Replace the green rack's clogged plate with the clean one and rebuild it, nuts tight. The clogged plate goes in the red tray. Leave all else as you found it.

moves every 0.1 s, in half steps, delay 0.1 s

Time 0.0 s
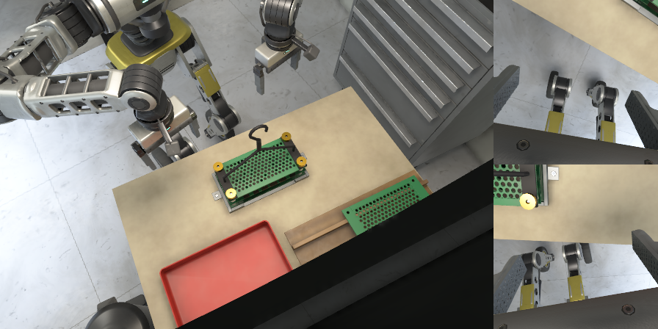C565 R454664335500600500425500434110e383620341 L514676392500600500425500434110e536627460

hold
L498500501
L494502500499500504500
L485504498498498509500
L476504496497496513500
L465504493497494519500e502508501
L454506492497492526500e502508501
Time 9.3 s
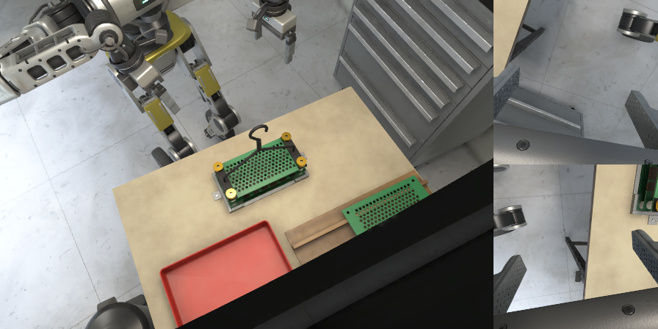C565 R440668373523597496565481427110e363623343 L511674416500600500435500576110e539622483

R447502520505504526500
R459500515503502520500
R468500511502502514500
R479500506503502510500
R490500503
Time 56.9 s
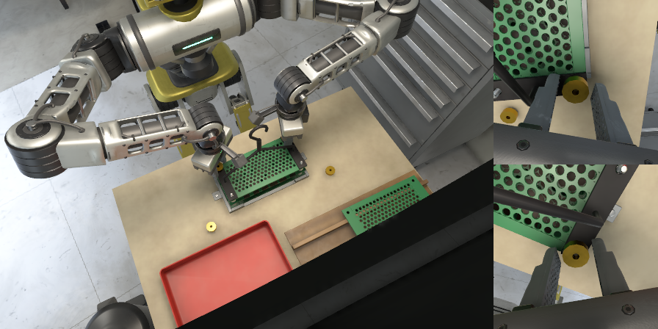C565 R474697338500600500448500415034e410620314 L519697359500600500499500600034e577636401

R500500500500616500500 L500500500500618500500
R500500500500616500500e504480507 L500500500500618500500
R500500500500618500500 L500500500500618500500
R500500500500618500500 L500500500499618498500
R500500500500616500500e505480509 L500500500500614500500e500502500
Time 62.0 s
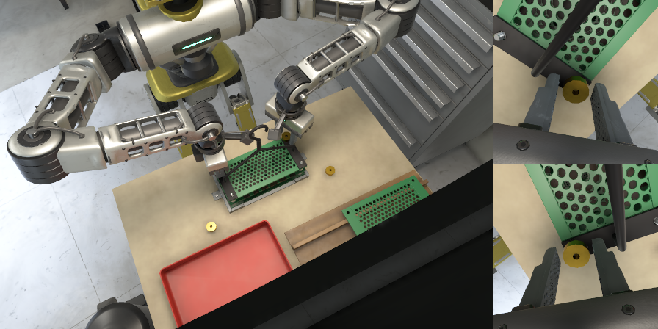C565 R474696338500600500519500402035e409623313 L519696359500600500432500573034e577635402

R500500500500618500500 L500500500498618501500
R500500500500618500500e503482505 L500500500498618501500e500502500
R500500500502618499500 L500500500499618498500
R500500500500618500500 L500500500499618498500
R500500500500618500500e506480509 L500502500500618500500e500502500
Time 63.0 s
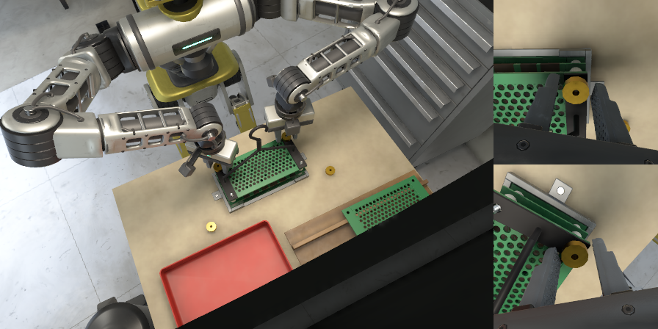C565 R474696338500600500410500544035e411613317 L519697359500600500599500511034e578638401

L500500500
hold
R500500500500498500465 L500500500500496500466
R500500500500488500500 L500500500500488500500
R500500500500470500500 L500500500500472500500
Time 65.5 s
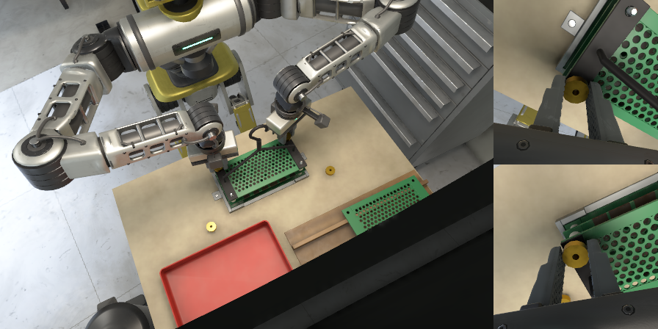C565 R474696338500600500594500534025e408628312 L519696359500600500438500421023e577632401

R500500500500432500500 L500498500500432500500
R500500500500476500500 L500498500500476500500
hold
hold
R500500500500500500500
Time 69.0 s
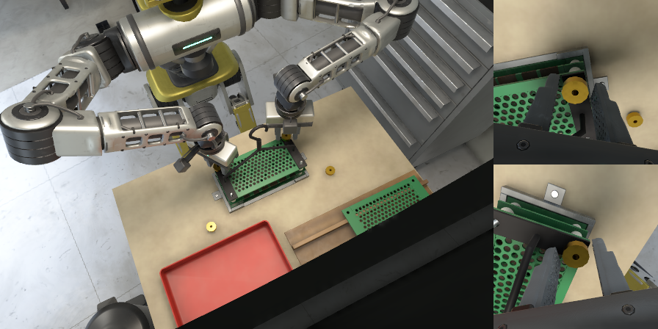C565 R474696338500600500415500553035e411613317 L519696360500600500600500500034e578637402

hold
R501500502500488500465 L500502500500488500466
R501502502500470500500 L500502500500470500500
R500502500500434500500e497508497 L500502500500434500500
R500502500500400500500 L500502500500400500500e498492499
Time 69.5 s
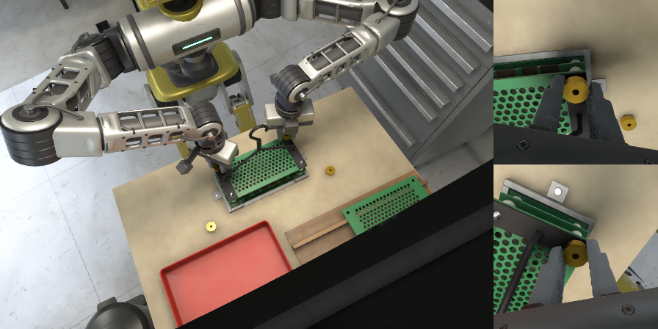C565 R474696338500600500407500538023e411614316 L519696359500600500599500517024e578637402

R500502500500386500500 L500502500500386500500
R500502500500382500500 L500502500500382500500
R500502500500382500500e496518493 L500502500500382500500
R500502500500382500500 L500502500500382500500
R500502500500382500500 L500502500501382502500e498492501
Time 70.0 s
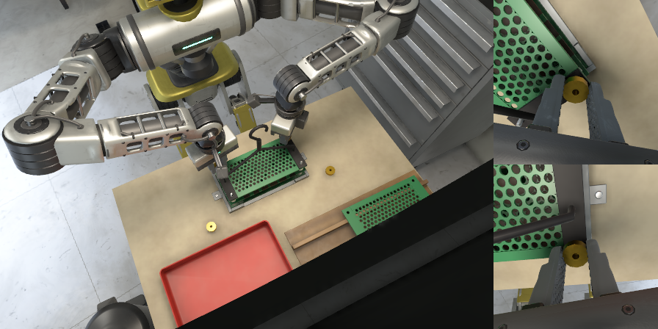C565 R474696338500600500423500436023e410618315 L519696359500600500531500595024e577636401

R500502500500382500500 L500502500501382502500
R500502500500382500500e499514496 L500502500500382500500
R500502500500382500500 L500502500500382500500
R500502500500382500500e499514496 L500502500500382500500
R500500500500382500500 L501502502500382500500
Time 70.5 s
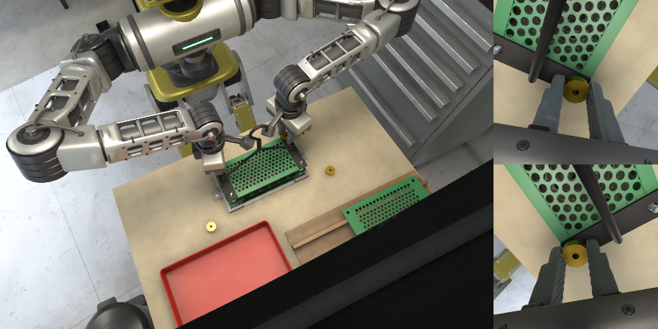C565 R474696338500600500524500403023e409623313 L519696359500600500428500570024e577635401

R500500500500382500500e497512497 L501502502501382502500e498490501
R500500500500382500500 L501502502501382502500
R500500500500382500500e497510497 L501502502502382501500
R500500500500382500500 L501502502502382501500
R500500500500382500500 L501502502500382500500
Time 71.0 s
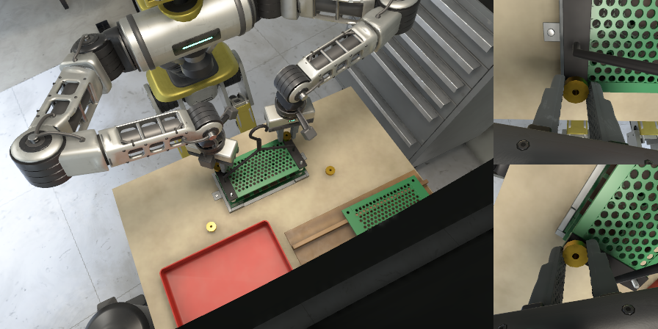C565 R474696338500600500598500479023e409626312 L519696359500600500406500466024e577633402

R500500500500382500500e498510499 L500502500500382500500e500492500
R500500500500382500500 L500502500500382500500
R500500500500390500500 L500502500500390500500
R498500501500432500500e500504500 L500502500500432500500
R498500501500476500500 L500502500500476500500
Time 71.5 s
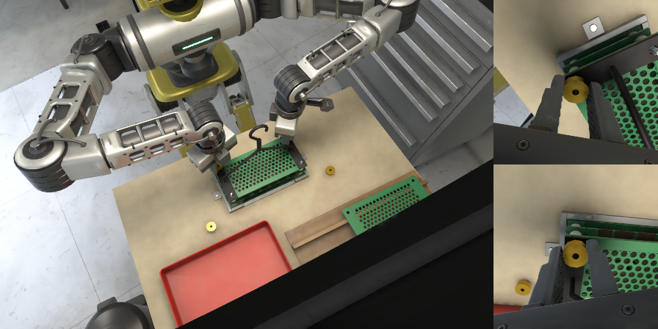C565 R474696338500600500568500574023e408630311 L519696359500600500482500402024e577632402

hold
hold
R498500501500512500511 L500502500500512500510
R498500501500530500500 L500502500500530500500
R500500500500566500500 L498500501500566500500e500500500
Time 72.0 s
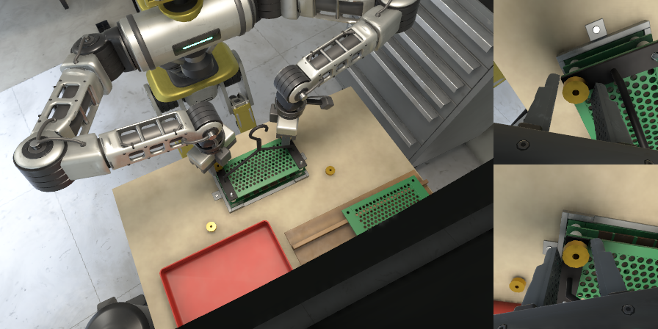C565 R474696338500600500569500573034e408629311 L519696359500600500480500402034e577632402

R500500500500600500500e503488503 L500500500500600500500
R500500500500616500500 L500500500500616500500
R500500500500618500500 L500500500500618500500
R500502500500618500500e503486503 L500500500500618500500e500502500
R500500500500618500500 L500500500500618500500
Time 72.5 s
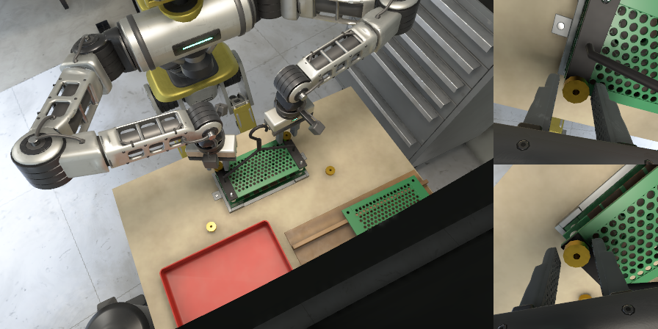C565 R474696338500600500599500485034e408628312 L519696359500600500408500461034e577634402

R501500502500618500500 L500500500500618500500
R500500500500618500500e503486503 L500500500500618500500
R500500500500618500500 L500500500500618500500
R502500499500618500500e503484505 L500498500500618500500e501500498
R500500500500618500500 L500500500500616500500
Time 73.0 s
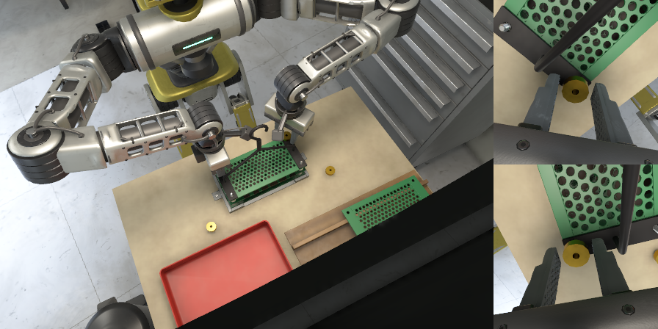C565 R474696338500600499529499404034e409624313 L519696360500600500425500566034e577635402

R500500500500618500500 L500500500500616500500
R500500500502616499500e502484506 L500500500500618500500e500502500
R500500500500618500500 L500500500500618500500
R500500500500618500500 L500500500498618501500
R500500500500618500500e503482505 L500500500498618501500e499504502
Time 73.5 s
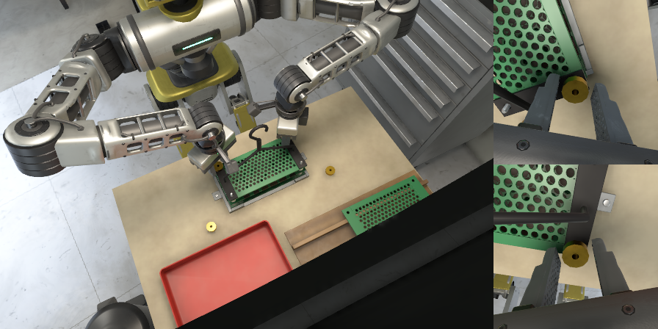C565 R474696338500600500427500432034e410619314 L519696360500600500525500597034e577636401

R500500500500618500500 L500500500499618498500
R500500500500618500500e505478509 L500500500499618498500
R500500500500618500500 L500500500500618500500
R500498500500610500500 L500500500500610500500e500502500
R500500500500568500500 L500500500500568500500
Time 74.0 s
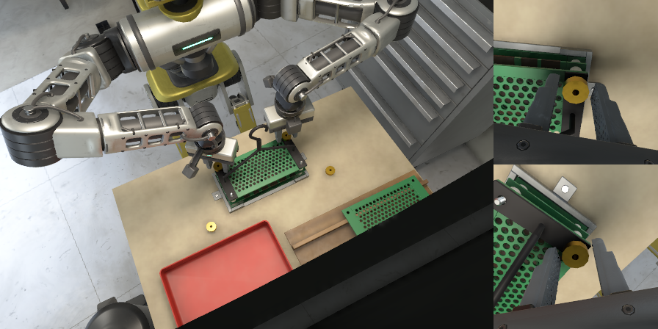C565 R474696338500600500406500535034e411614316 L519696360500600500598500520034e578637401

L500500500500524500500
hold
R500500500500500500500
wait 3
L500502500
hold
hold
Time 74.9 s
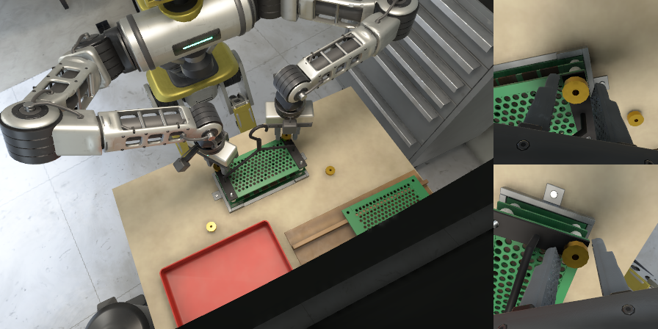C565 R474696338500600500415500553034e411613317 L519696360500600500600500500034e578637401

hold
R500500500500488500466 L499500498500488500466
R500500500500470500500 L499500498500472500500
R500500500500436500500 L500500500500436500500
R500500500500402500500e496514493 L500500500500400500500e501494502
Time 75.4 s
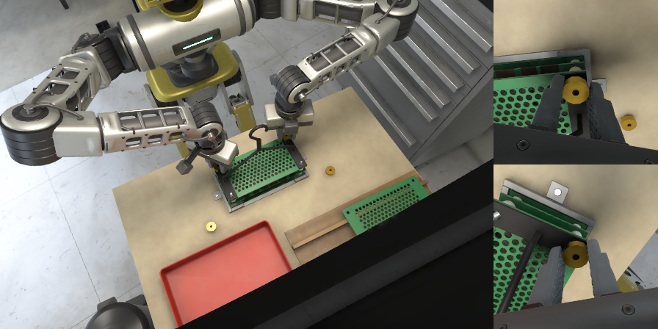C565 R474696338500600500407500538024e411614317 L519696359500600500599500517025e577637401

R500500500500386500500 L500500500500386500500
R500500500500382500500 L500500500500382500500
R500500500502382499500e494516493 L500500500500382500500e501494502
R500500500500382500500 L500500500500382500500
R500500500500382500500 L500500500500382500500
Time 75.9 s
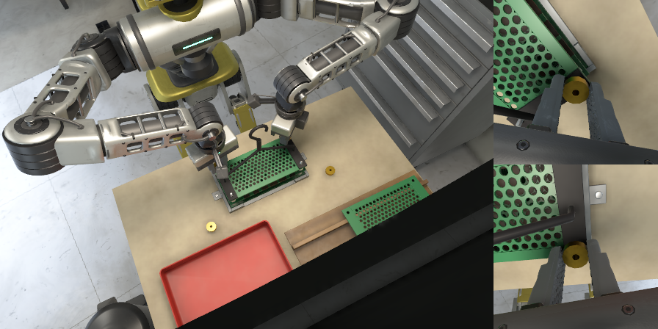C565 R474696338500600500423500436024e410618315 L519696359500600500532500595024e577636401

R500500500500382500500e495516495 L500500500500382500500e502494499
R500500500500382500500 L500500500500382500500
R500500500500382500500e497512497 L500500500500382500500
R500500500500382500500 L500500500500382500500
R500500500500382500500 L500500500500382500500e501490502
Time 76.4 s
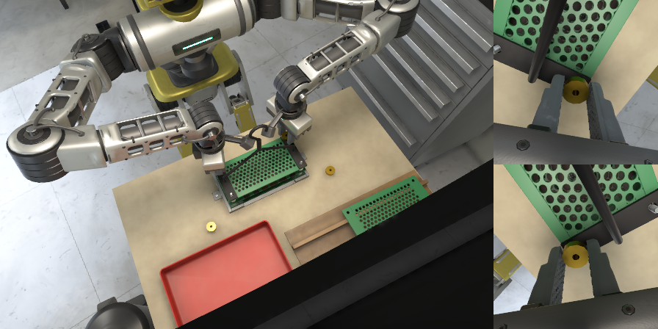C565 R474696338500600500523500403024e409623313 L519696359500600500429500570024e577635401

R500500500500382500500 L500500500500382500500
R500500500500382500500e497510497 L500500500500382500500
R500500500500382500500 L500500500500382500500
R500500500500382500500 L500500500500382500500
R499500498500382500500e498510499 L500500500500382500500e498490501
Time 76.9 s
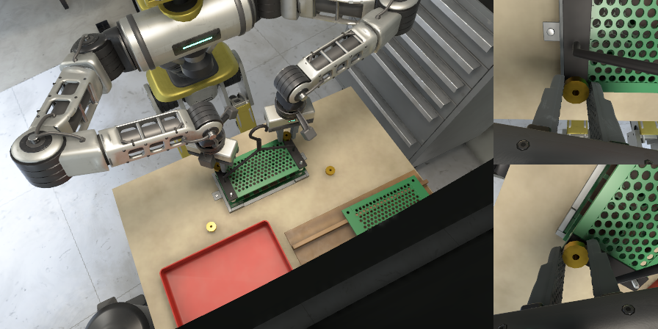C565 R474696338500600500598500478024e409626312 L519696359500600500406500466024e577634401

R499500498500382500500 L500500500500382500500
R500500500500382500500 L500500500500382500500
R500500500500390500500e499506498 L500500500500390500500
R500500500500430500500 L500500500500430500500
hold
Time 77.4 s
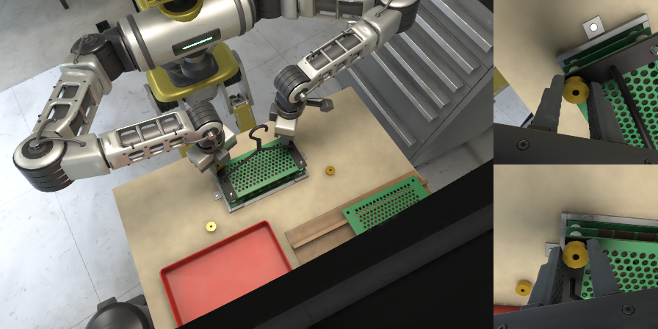C565 R474696338500600500568500574024e408629311 L519696359500600500482500402024e577632402

hold
R500500500500500500500
hold
R500500500500502500510 L500500500500500500510
R500500500500506500500 L500500500500506500509
R500500500500518500500 L500500500500518500500
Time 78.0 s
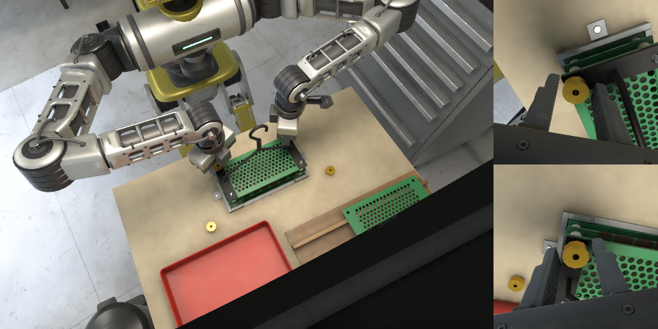C565 R474696338500600500565500576034e408629311 L519696359500600500486500401034e577632402

R500500500500554500500 L500500500500556500500
R500500500500592500500 L500500500500594500500e500500500
R500500500500610500500 L500500500500610500500
R500500500500614500500e501482504 L500498500500612500500
R500500500500614500500 L502500499500614500500
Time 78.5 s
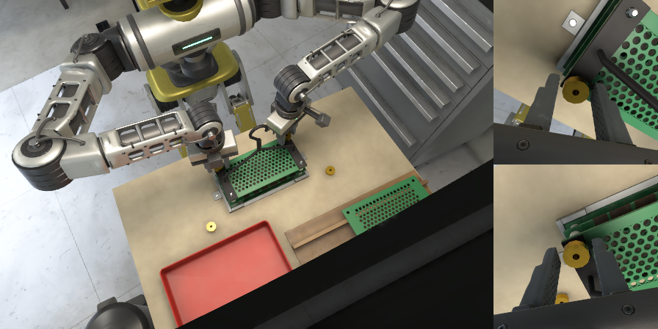C565 R474696338500600500599500515034e408629312 L519696359500600500424500435033e577633401

R500498500501614502500 L500500500500614500500
R500500500500614500500 L500500500500614500500e500500500
R500500500500614500500e501484504 L500500500500614500500
R501500502500614500500 L500500500499614498500
R502500499500614500500 L500500500500614500500
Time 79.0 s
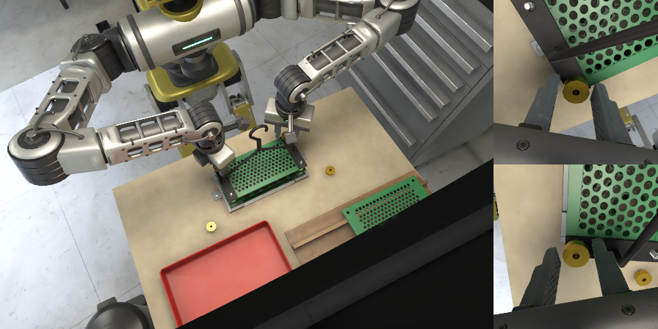C565 R474696338500600500560500420034e409625313 L519696359500600500407500536033e577634402

R500500500500614500500e501486504 L500500500500614500500
R500500500500614500500 L500500500500612500500
R500500500500612500500e503484505 L500500500500614500500e500500500
R500500500500612500500 L499500498500614500500
R500500500500614500500 L500500500500614500500
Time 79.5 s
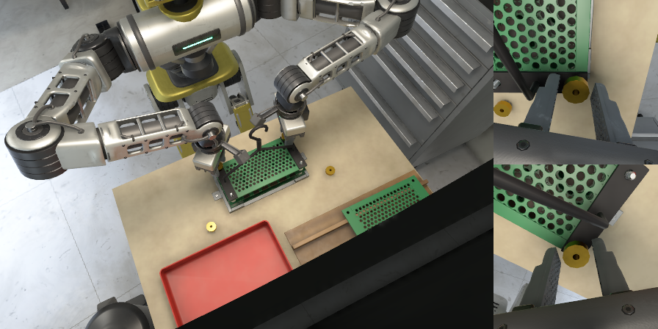C565 R474696338500600500458500409034e409621314 L519696359500600500488500599033e577636401

R500500500500614500500e502482506 L500500500500614500500
R500500500500614500500 L500500500498614501500
R500500500500614500500e502480508 L500500500498614501500e501500502
R500500500500614500500 L500500500500612500500
R500498500500606500500 L500500500500604500500
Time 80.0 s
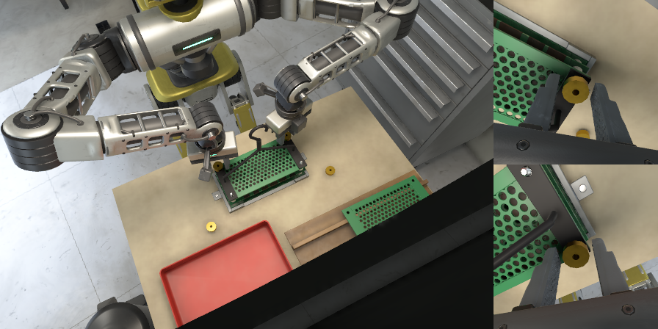C565 R474696338500600500400500495034e410616315 L519696359500600500582500557033e578637401

R500500500500566500500 L500500500500566500500
R500500500 L500500500500524500500
hold
R500500500500500500500
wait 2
R500500500500494500466 L500500500500494500466
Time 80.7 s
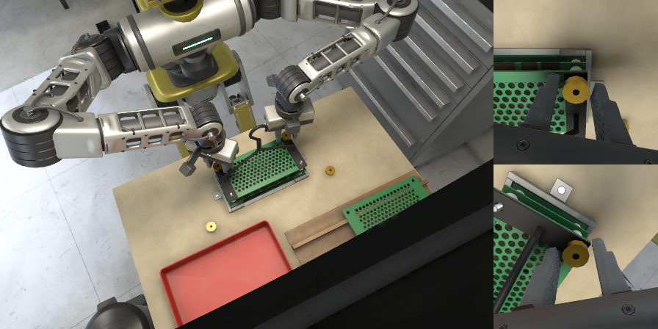C565 R474696338500600500406500534034e411614316 L519696359500600500598500521033e578638401

R500500500500482500500e500498500 L500500500500482500500
R500500500500444500500 L500500500500444500500
R500500500500406500500 L500500500500406500500e501490502
R500500500502390499500e494516493 L500500500500390500500
R500500500502386499500 L500500500500386500500
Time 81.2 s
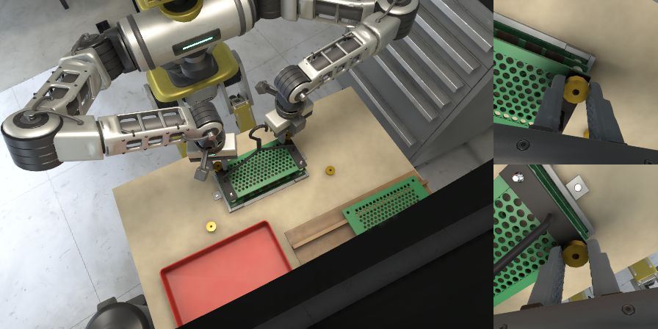C565 R474696338500600500401500484024e410616315 L519696359500600500575500566023e578637401

R500500500500386500500 L500500500500386500500
R500500500499386498500e497514495 L500500500500386500500
R500500500500386500500 L500500500500386500500
R500500500500386500500 L500500500502386499500e497494497
R500500500502386499500 L500500500502386499500
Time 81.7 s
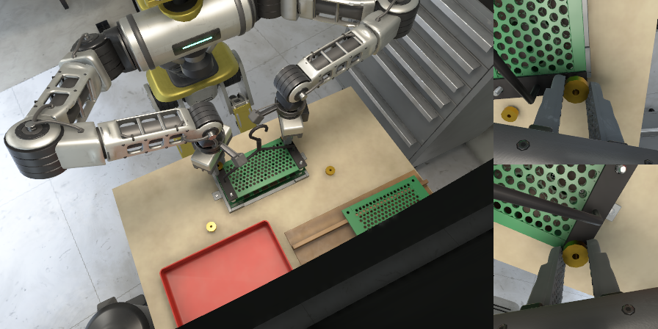C565 R474696338500600500468500405024e409621314 L519696359500600500477500597023e577636402

R500500500502386499500e497512497 L500500500500386500500
R500500500500386500500 L500500500500386500500
R500500500500386500500 L500500500500386500500e501490502
R500500500500386500500 L500500500500386500500
R500500500500386500500e497510497 L500500500500388500500
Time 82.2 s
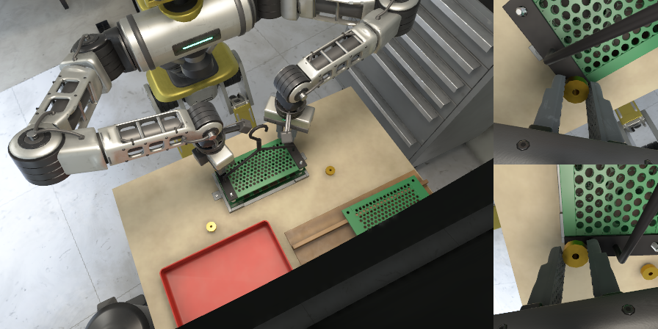C565 R474696338500600500568500427024e409625313 L519696359500600500403500526023e577634401

R500500500500386500500 L500500500500388500500
R500500500500388500500 L500500500500386500500e498494499
R500500500500388500500 L500500500500386500500
R500500500500386500500e499508498 L500500500500386500500e498492501
R500500500500386500500 L500500500500386500500
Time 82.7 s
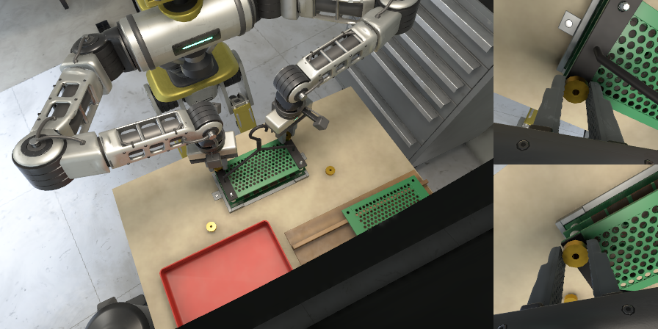C565 R474696338500600500597500525024e408628312 L519696359500600500431500427023e577633401

R500500500500394500500 L500500500500394500500
R500496500500434500500e500502500 L500496500500434500500
R500492500500476500500 L500492500
L500492500500496500500
R500496500
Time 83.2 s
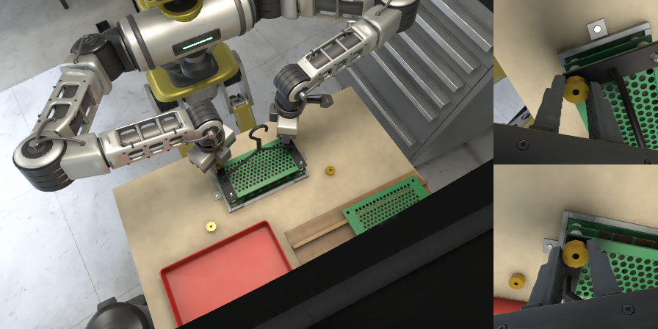C565 R474695338500600499564500577024e408629311 L519695359500600500486500401023e577632402

hold
hold
R500488500500512500500 L500486500500518500500
R500472500500526500500 L500468500500534500500e500480506
R500462500500534500500 L500456500500544500500
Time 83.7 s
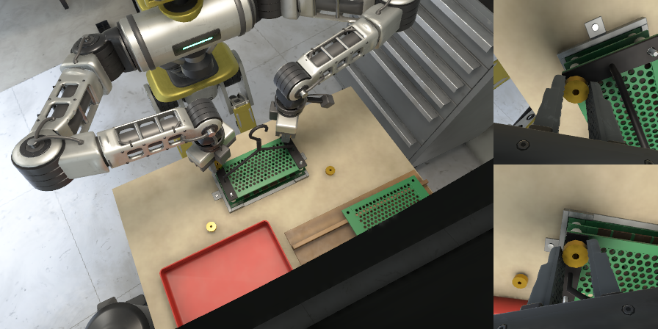C565 R474692338500600499569500573024e408629312 L519692359500600500478500403023e577631402

R500460500500536500500 L500454500500550500500
R500458500500538500500 L500454500500554500500
R500456500501540502500e498470509 L500452500500554500500
R500456500502540499500e497468511 L500450500500554500500
R499460498500542500500e492472508 L502452499500556500500
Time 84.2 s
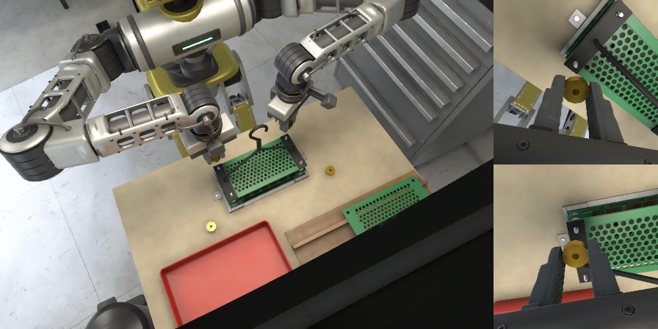C565 R474681338500600500590500543024e407622313 L519679359500600500435500424023e576626403

R494470487500558500500e486478508 L506456498500566500500
R489488476500574500500e481486507 L514468496500580500500
R483526461500576500500e475506500 L531512492500588500500
R478562450500570500500e472524495 L550558485500590500500
R477580444500568500500e473534493 L559586482500590500500
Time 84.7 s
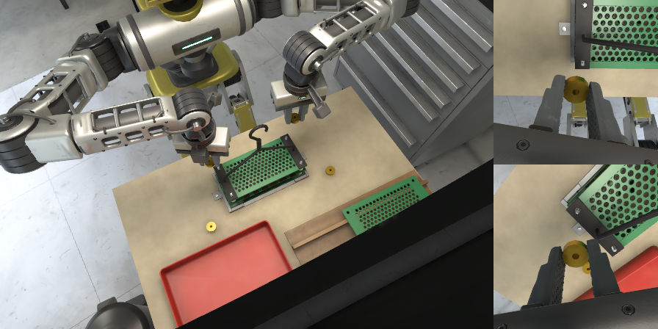C565 R471680331500600500599500484024e402618315 L524675358499600500401499486023e577627405

R477582444500570500500e475538492 L562596483499592498500
R477580446500570500500e479536493 L562596483499590498500
R478578448498566501500 L560594484500588500500
R483576459498564501500 L548590487500584500500
R486572473500560500500 L535582491498580499500e504526507
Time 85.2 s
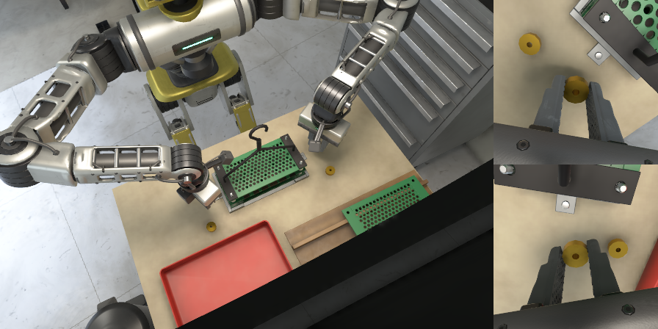C565 R465702317500600500569500428024e396628313 L540701353499600501423499564023e582641412

R492556486500546500500 L519564493498564499500
R497538495500532500500 L508544498498544501500
R500518500500516500500 L502522499500522500500
hold
L498500501500502500500
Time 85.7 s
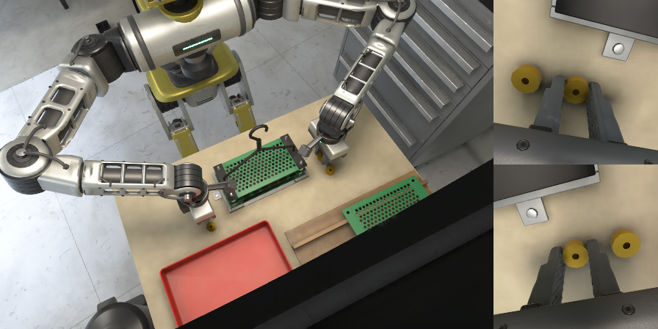C565 R464714314500600500542500409024e396635312 L544714352500600500457500590023e582647413

hold
hold
R500500500500500500512 L500500500500500500511
hold
hold
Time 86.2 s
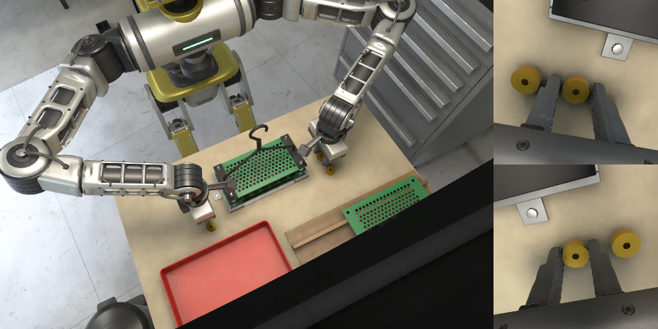C565 R464714314500600500542500409036e396634312 L544714352500600500458500591034e582647413

hold
R500496500 L500498500
R500476500e499482502 L500486500
R500452500 L500470500
R500434500 L501462502
R500424500 L502458501
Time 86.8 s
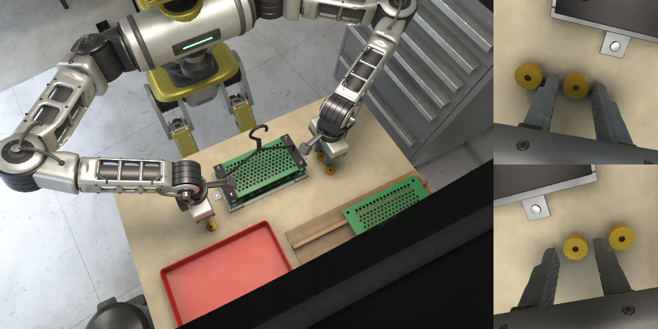C565 R464708314500600500542500409036e395631313 L544711352500600500458500591034e582645413

R500418500 L503448503
R500416500e491460513 L504436507
R500418500 L506426509
R502418499 L507422511
R502418499 L506436509
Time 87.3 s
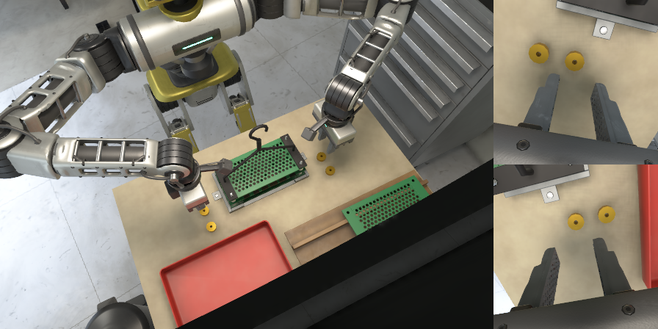C565 R464686314500600500542500409036e392622316 L545695354500600500458500591034e583640416

R505420503 L503458505
R521428515e520462511 L502480501
R543440528e542458509
R568462544
R586484558 L500500500
